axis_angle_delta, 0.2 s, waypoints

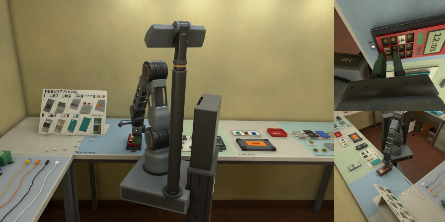R 252 -191 51, 1 0 -100, 33 -94 0, 20. Base. Camera -260 1043 735, 25 -90 -35, -96 -28 4

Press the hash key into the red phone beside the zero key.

position: -0.1 0.0 0.4
